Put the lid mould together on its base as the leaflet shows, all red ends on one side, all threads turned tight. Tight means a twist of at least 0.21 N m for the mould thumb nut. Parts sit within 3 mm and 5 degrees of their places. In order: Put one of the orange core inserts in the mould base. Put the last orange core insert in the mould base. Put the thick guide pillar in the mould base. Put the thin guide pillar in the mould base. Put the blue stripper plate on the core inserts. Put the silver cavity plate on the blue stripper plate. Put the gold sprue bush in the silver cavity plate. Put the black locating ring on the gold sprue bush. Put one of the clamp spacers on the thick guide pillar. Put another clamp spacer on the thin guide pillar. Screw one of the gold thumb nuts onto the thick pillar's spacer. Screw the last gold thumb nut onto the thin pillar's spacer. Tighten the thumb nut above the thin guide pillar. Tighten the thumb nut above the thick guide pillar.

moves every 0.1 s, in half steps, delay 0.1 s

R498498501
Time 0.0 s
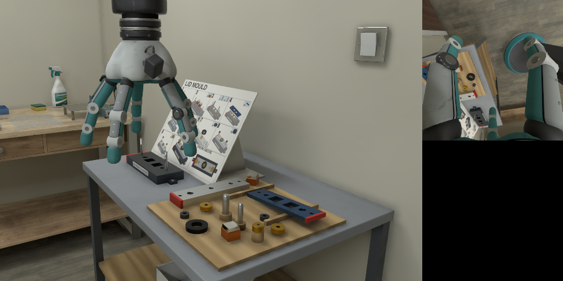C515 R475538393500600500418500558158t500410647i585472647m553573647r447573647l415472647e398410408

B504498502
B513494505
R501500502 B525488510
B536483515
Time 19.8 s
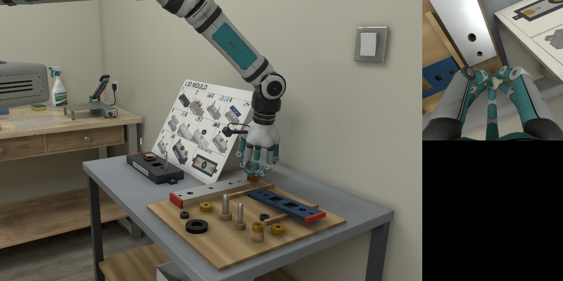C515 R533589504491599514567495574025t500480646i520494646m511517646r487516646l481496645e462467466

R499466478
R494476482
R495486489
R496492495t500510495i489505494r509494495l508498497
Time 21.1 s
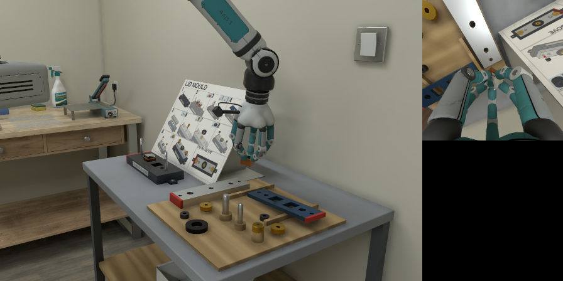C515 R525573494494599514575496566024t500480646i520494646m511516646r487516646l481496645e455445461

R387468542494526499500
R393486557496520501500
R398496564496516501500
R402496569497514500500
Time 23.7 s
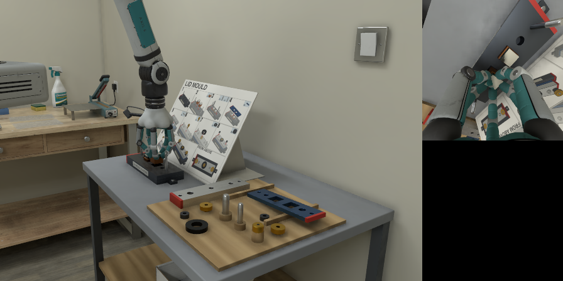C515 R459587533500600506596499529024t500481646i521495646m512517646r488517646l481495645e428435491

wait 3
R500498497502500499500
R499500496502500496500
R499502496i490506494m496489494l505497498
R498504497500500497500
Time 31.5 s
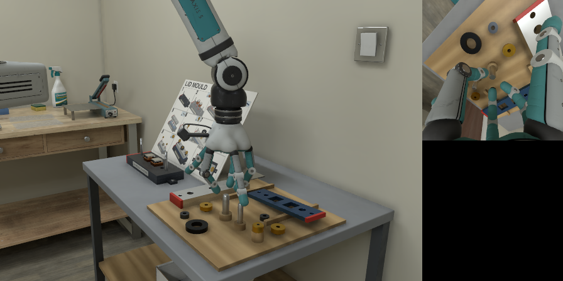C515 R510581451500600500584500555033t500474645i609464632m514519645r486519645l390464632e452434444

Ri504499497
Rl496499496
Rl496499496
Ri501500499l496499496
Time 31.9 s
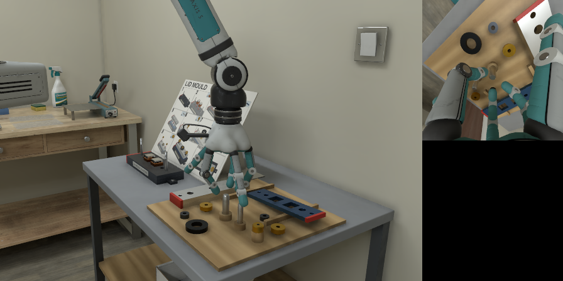C515 R510581451500600500584500555037t500473646i612464630m516521646r485522647l391465633e452435444

hold
R496498501
hold
R496498501
hold
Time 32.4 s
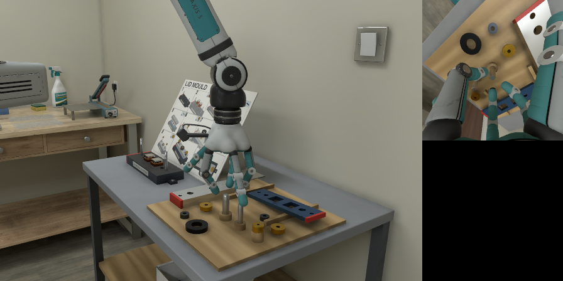C515 R510581451500600500584500555038t500473646i613464629m516521646r485522647l391465633e452434444

hold
R499504498t500502500m499499500r501498500
R499512498t500505500m497497500r503496500
R497518500
R497520500t500505500m497496500r503496500
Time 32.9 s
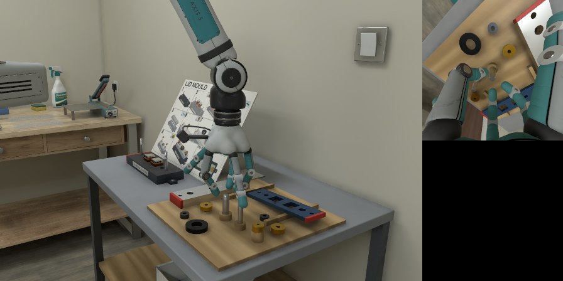C515 R510583451500600500584500555035t500475647i613464629m515520646r485520647l391465633e453435444

R497520500t500505500m497496500r503496500
R497518500t500505500m498496500r503496500
R499512498t500505500m497496500r503495500
R499506498t500505500m497496500r503495500
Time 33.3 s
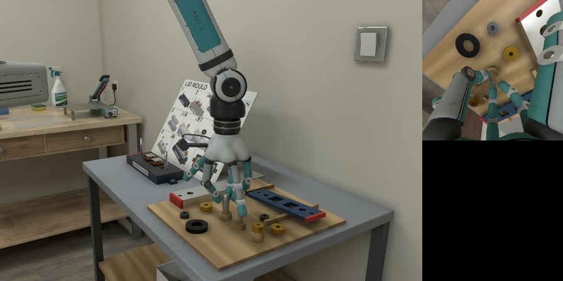C515 R510587451500600500584500555024t500480647i613464629m512517647r488516647l391465633e455439444

R497502500t500505500m497496500r503495500
Rt500505500m497496500r504495500
Rt500500499m497496500r501499499
Rt500503498m498498498r503496497
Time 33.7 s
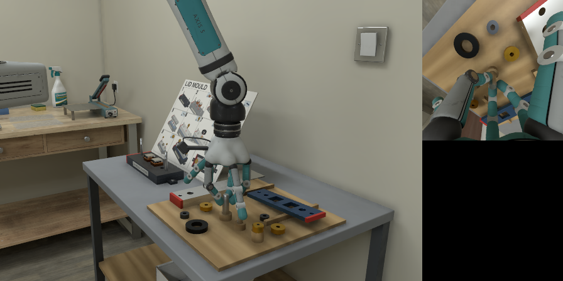C515 R510588451500600500584500555014t500486647i613464629m509513647r491512648l391465633e456439445

Rt500510494i496501503m496494495r506492494l498499498
Rt500516491i494502505m493491492r508489492l502500501
Rt500513493i494502505m495492495r507491494l505501504
Rt500511494i494502505r506490494l506502505
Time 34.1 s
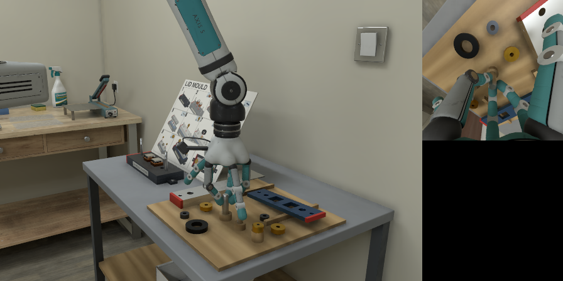C515 R510588451500600500584500555011t500487646i610465631m508511646r492511647l392465633e456440445

Ri494502505l504502503
Ri494502505l502501502
R497496500i494502504
R497484500i493502504l503501502
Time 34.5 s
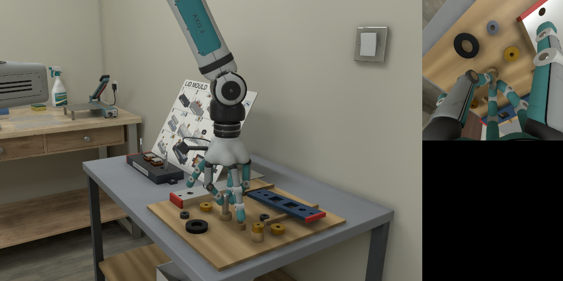C515 R510588451500600500584500555011t500487646i603467637m508511646r492511647l399467639e456440445

R496466501i493502504
R490438510i493502504
R480412527t500512494i493502504m494492495l502500501
R462404557t500514492i494502503m493491494r507488493l502500501
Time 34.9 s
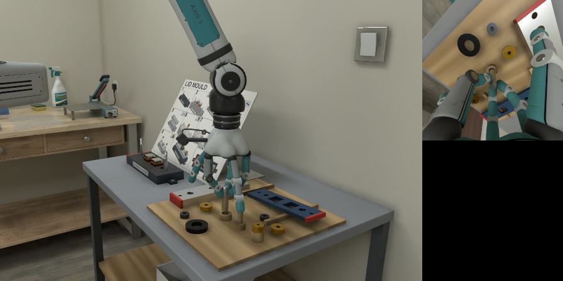C515 R509582452500600500584500555011t500487646i596469642m508511646r492511647l402468641e452434445

R445414584t500515491m492489493r508487492
R436444599t500516490m492488492r508486491l502501501
R433474605i499500501
R431492606m493489492l502501501
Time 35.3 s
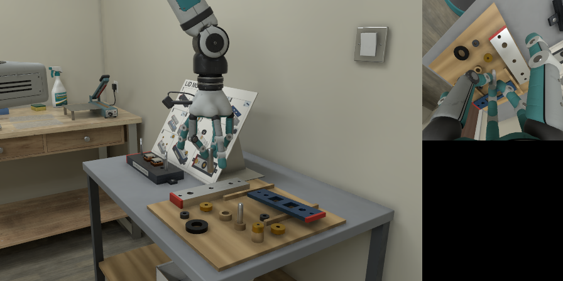C515 R499564468501600499584500554011t500487646i590471645m508511646r492511647l404468642e439421452

R433498605l502501501
R433498605
R431498606l502501501
R430498605
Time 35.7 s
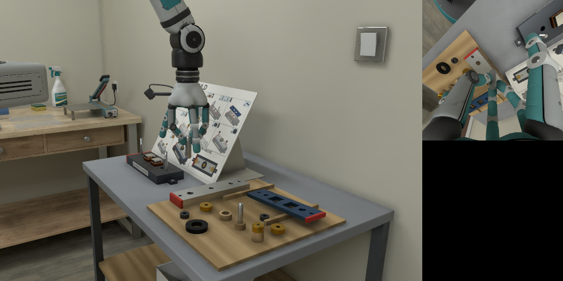C515 R485564491501600499584500554010t500487646i590471645m508511646r492511647l406470643e431419463

R431500606l503501501
R433500605
R433500605
R433502605l502500501
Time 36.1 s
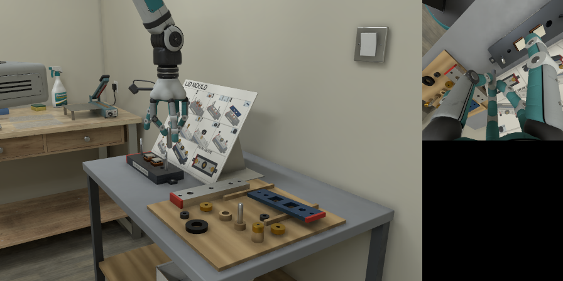C515 R470564515500600499584500554010t500487646i589471645m508511646r492511647l409471644e424419474

R433512605
R435532604
R438554602
R448566585
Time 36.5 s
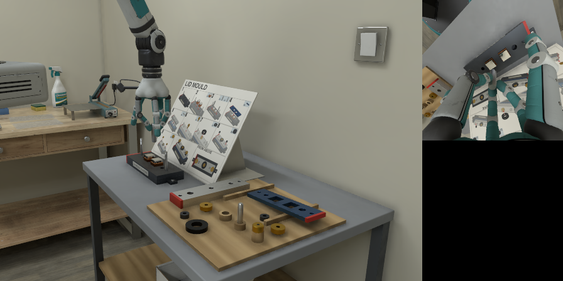C515 R455567538500600499584500554010t500487646i589471645m508511646r492511647l411471645e418424487

R459566562
R477548534
R493524510
R502508499
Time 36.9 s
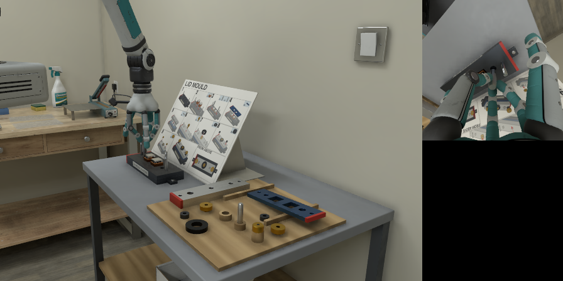C515 R446581552500600499584500555010t500487646i589471645m508511646r492511647l411471645e416436499

hold
hold
hold
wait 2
R504498495
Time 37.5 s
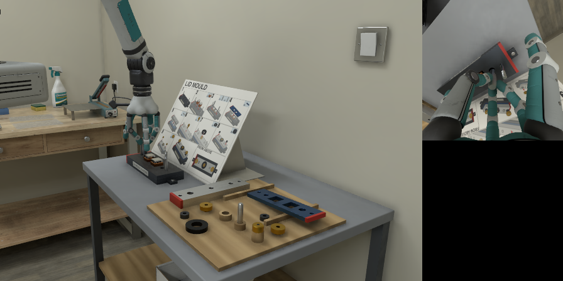C515 R446582553500600500584500555010t500487646i589471645m508511646r492511647l411471645e417437500

hold
hold
hold
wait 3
R500500497499500498500
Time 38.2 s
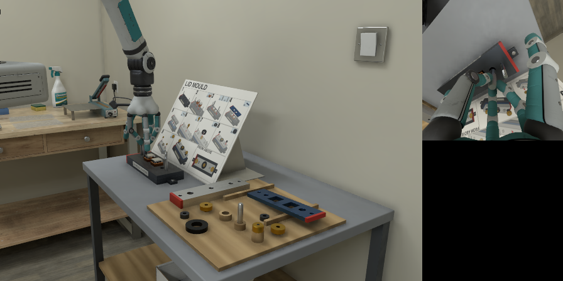C515 R446582552500600500584500555010t500487646i589471645m508511646r492511647l411471645e417437500

R499502498498500497500
R499504498498500497500
R499504498
R500504497
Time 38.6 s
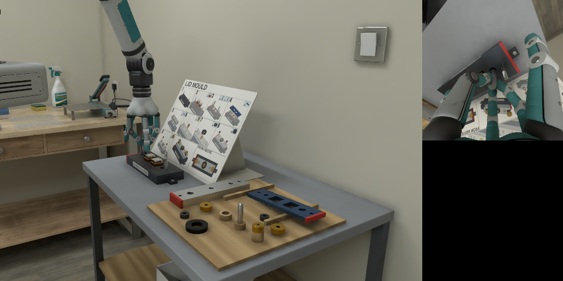C515 R446583552502600498584499554010t500487646i589471645m508511646r492511647l411471645e416438501

R500504497
R500506497
R500508497
R500508497
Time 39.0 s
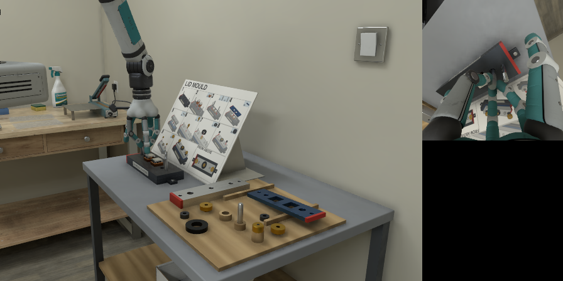C515 R446585552502600498584499554010t500487646i589471645m508511646r492511647l411471645e417439501

R500508497
R500508497
R500508497
R502508499m494489493
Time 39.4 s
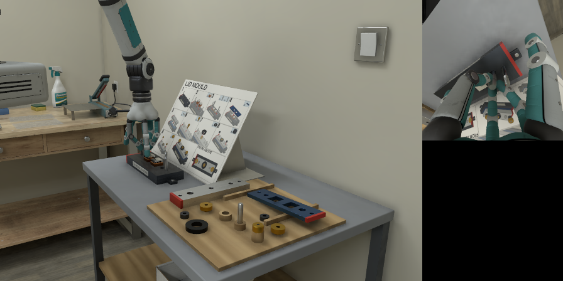C515 R446587552502600498584499554010t500487646i589471645m508511646r492511647l411471645e417440502

R502508499
R500506497
hold
hold
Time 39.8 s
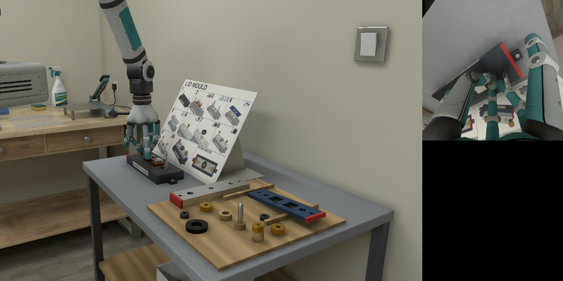C515 R446589552502600498584499554010t500487646i589471645m508511646r492511647l411471645e418442503

Rt500512493m495492495r506489493
Rt500504498m498497499r502496498
R500496497t500499500m500501500r500501500
R500492497
R500482497t500500499m501501499r500501499
R500466497t500500499r499500499
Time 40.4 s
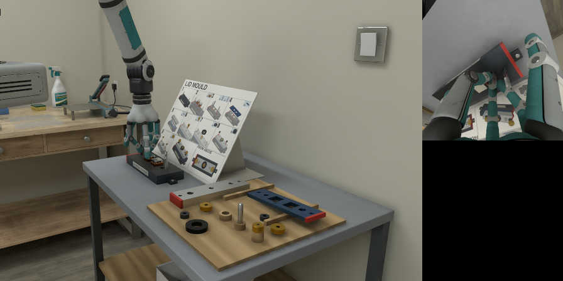C515 R446588552502600498584499555014t500485647i589471645m508512647r491512647l411471645e418441503

R503438493t500497499m502502499r498502499
R508420484t500493500i508498496m504505500r495506500l492498496
R527436458500502500500t500490500i513496492m506508500r494508500l487496492
R544466428498504501500i513496492m505506501l485495491
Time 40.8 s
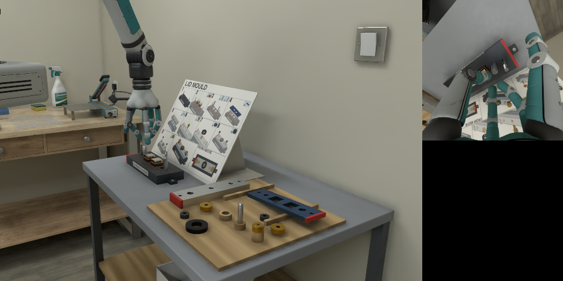C515 R447577551502600499584499555019t500482646i591470645m510514645r490514646l410470645e415433497

R560488405500504503500i512496491m503504501l486496490
R566496393501504502500i512496491r499502500l489496491
R569498388500506500500i510497492l492497493
R569498388500506500500l494498495
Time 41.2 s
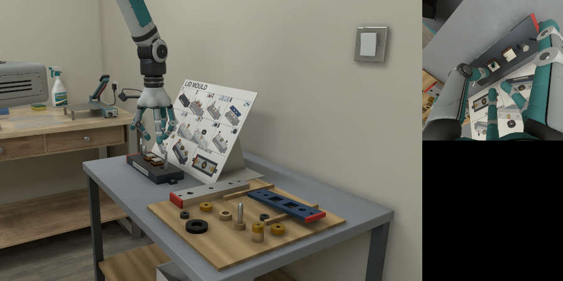C515 R461572530501600499586500552034t500475646i609465633m515520646r485520646l392465633e422426487

R569498388500504500500i502499498
R567498387499504498500i501499499
R568498389499506498500i502499498
R568500389500506500500
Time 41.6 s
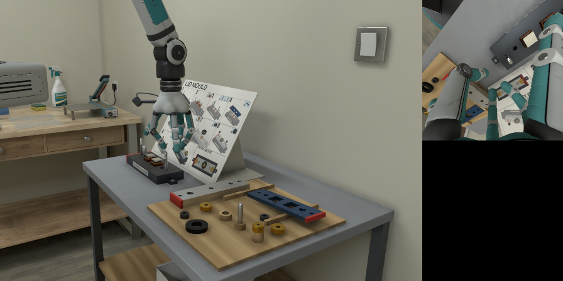C515 R474572509501600499587499549034t500475646i611464631m515520646r485520646l387463629e430424475

R569500388500504500500i501500499
R569498388500504500500
R568498389499506498500
R568498389497506500500
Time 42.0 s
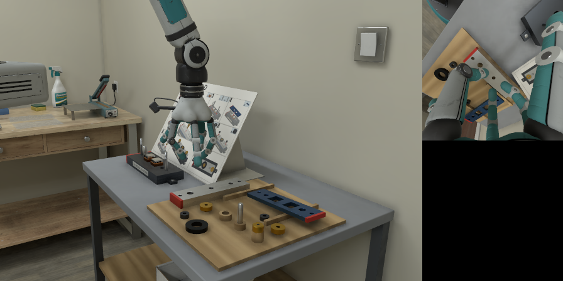C515 R489572485500600500589500546034t500475646i613463629m515520646r485521646l387463629e438424462

R568498389498504501500
R568500389500504500500
R566502390499506498500
R564506394499506498500
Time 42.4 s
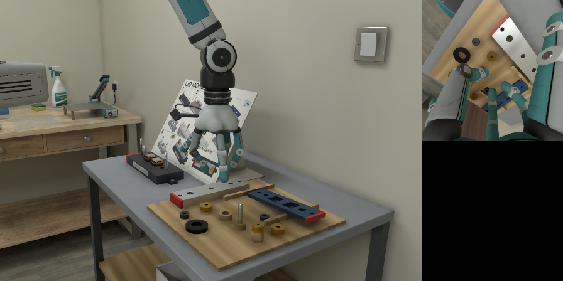C515 R506573458500600500591500542034t500475646i613463629m515520646r485521646l387463629e446427449

R553522410
R541538431500502500500
R523536461499502498500
R507524485
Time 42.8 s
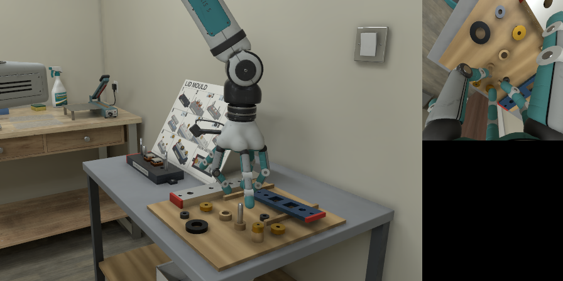C515 R517578440499600501592500540034t500475646i613463629m515520646r485521646l387463629e453435438

R499510498
hold
hold
hold
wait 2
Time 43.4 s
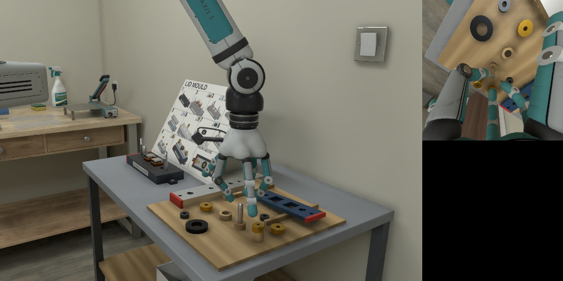C515 R518581439500600500592500539034t500475646i613463629m515520646r485521646l387463629e455438437

R494498502
hold
R496496501
hold
hold
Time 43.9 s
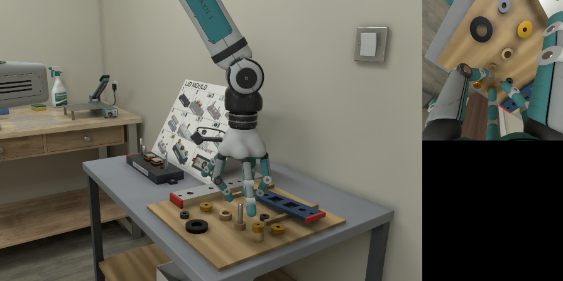C515 R517581439500600500592500539034t500475646i613463629m515520646r485521646l387463629e455437438

R497506500m499500500
R499514498t500503500m497497500r502497500
R500520500t500504500m497496500r503496500
R500522500
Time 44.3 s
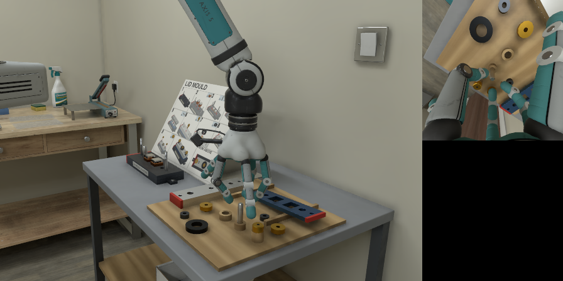C515 R517582439500600500592500539033t500475646i613463629m514520647r485520646l387463629e456439438

R499520498t500504500m497496500r503496500
R499516498t500504500m497496500r503496500
R497512500m497496500r503496500
R497508500t500504501m497496500r503496500
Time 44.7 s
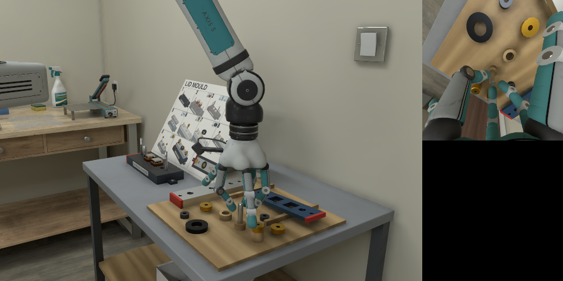C515 R518587439500600500592500539022t500480646i613463629m511515647r489516647l387463629e458442438

Rt500504501m497496500r503496500
R497498500t500504500m497495500r503496500
Rt500506500m497495500r503496500
Rt500506500m497495500r503495500
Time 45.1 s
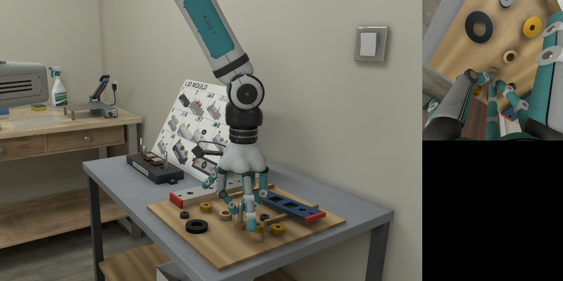C515 R518588439500600500592500539012t500485647i613463629m507511647r492511647l387463629e458443438

R497498500t500500499m499499499r504495499
Rt500504497m497496497r503497497
Rt500511493i496501503m493491493r506493494l504501503
Rt500517491i494502505m490488492r508490492l506502505
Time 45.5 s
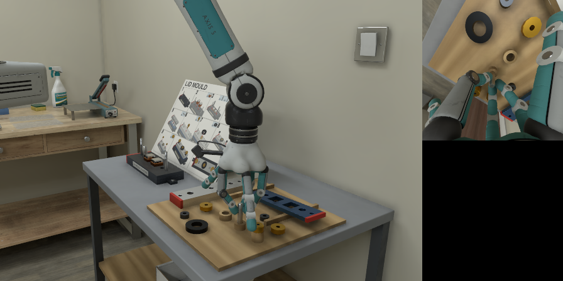C515 R518588439500600500592500539009t500486647i613463629m507509648r493509648l387463629e458443438

Rt500513493i494502505m492491493r506492494l506502505
Ri494502505l506502505
R497494500i494502505m493490493l506502505
R497482500i494502505r507491494l506502505
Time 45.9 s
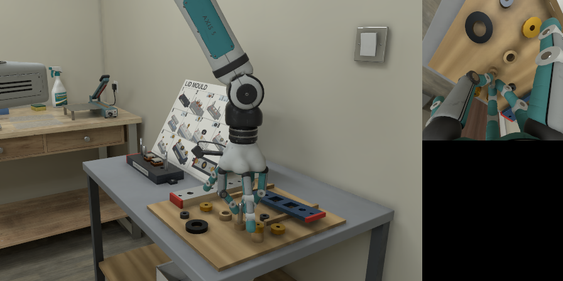C515 R518588439500600500592500539007t500488647i607465634m506509647r493509647l393465634e458443438

R496466501i494502504l506502504
R493436507i494502504l506502504
R485412521t500513493i494502504m493489493r507491493l506502504
R468408551t500514492i493502504m492489492r508490492l507502504
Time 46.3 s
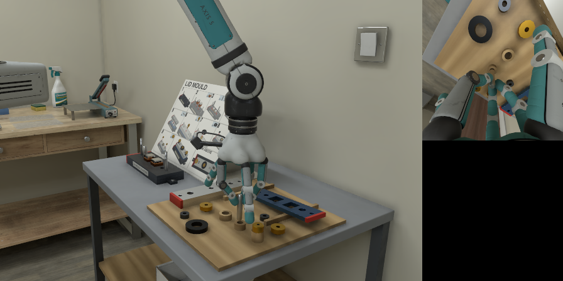C515 R517581440500600500592500539007t500488647i599468640m506509647r493509647l401468640e455437438

R449422579t500514491m492488491r508489492
R436452599t500516490m491487490r509488491
R431480606i496501502l503501502
R431496609l503501501
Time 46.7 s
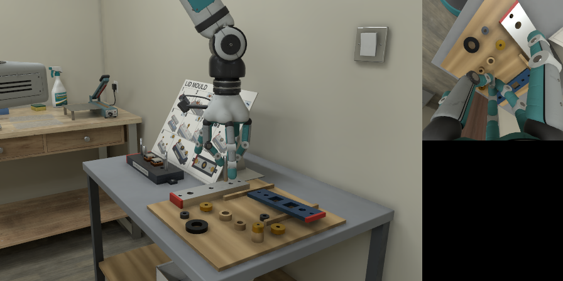C515 R510566452501600500592499539006t500488647i593470643m506508647r494509647l407469643e443424445

R431498609i497501501
R428498609
R428498609l501501500
R430498608
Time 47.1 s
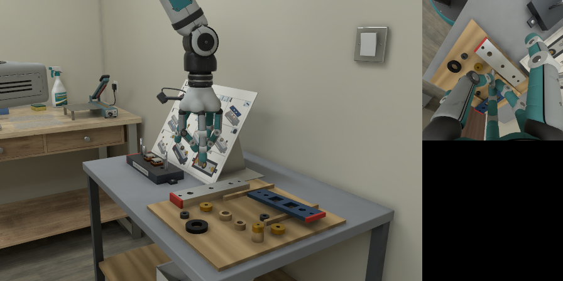C515 R493565479501600499592500539006t500488647i589471645m506508647r494509646l410471645e436420457

R430498608
R430498608
R431500606
R435502604
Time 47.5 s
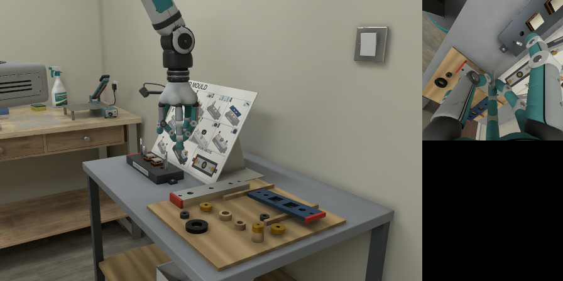C515 R478565503501600499592500539006t500488647i589471645m506508647r494509646l411471645e428419469

R439506596
R456526572
R473546544
R489562518
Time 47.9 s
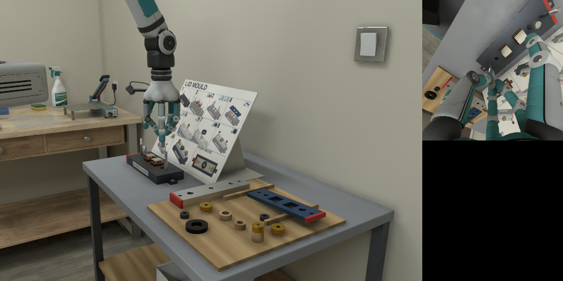C515 R465567523501600499592500539006t500488647i589471645m506508647r494509646l411471645e423422480

R497566502
R500550497
R500526497
R500508497
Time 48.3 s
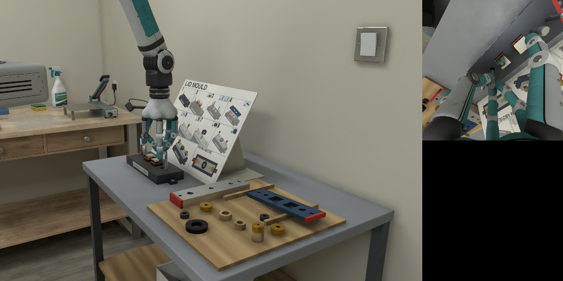C515 R463580526500600500592500539006t500488647i589471645m506508647r494509646l411471645e427431487

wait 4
R500498497
hold
R500498497
hold
